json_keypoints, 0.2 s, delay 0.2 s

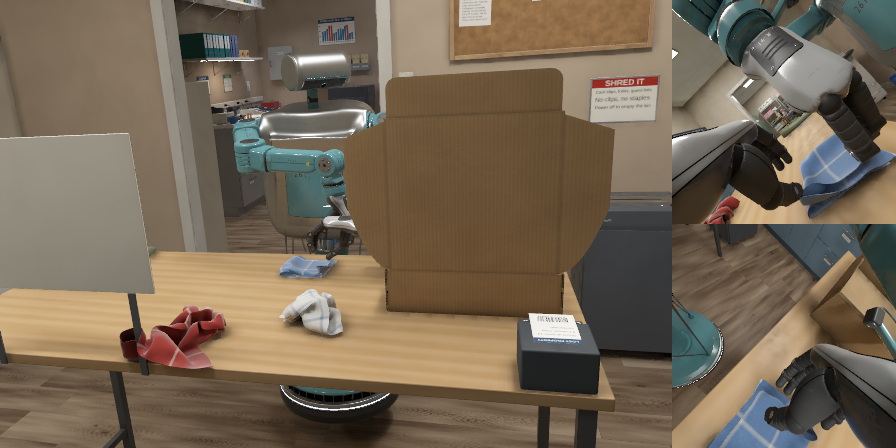R 430 134 70, 0 -53 -85, 1 85 -53, 30, tips 15 24 124, 21 69 125, 4 69 125. L 526 134 70, 0 -53 -85, -4 85 -53, 29, tips 15 -25 124, 21 -69 126, 4 -69 125. Base. Camera 1883 566 536, -93 -27 -27, -26 96 -7
{"right": {"points": [429.6, 197.5, 171.5, 429.9, 112.7, 83.0, 430.2, 154.7, 56.7], "thumb": [15.0, 24.3, 124.3], "index": [21.1, 68.9, 125.3], "middle": [3.9, 68.8, 125.3]}, "left": {"points": [526.3, 197.4, 171.5, 525.6, 154.3, 56.9, 527.4, 112.8, 83.0], "thumb": [14.7, -24.9, 124.3], "index": [21.2, -68.9, 125.7], "middle": [4.2, -69.2, 125.1]}, "base": [0.0, 0.0, 0.000]}

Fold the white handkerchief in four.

{"right": {"points": [434.9, 177.4, 189.3, 431.3, 101.1, 93.2, 434.9, 147.0, 70.4], "thumb": [15.0, 23.3, 124.3], "index": [21.1, 69.9, 125.3], "middle": [3.9, 69.0, 125.4]}, "left": {"points": [521.0, 192.6, 190.6, 520.6, 161.2, 72.0, 526.5, 116.3, 94.7], "thumb": [14.8, -24.3, 124.3], "index": [21.2, -69.9, 125.7], "middle": [4.2, -69.7, 125.1]}, "base": [-0.1, 0.0, 0.000]}
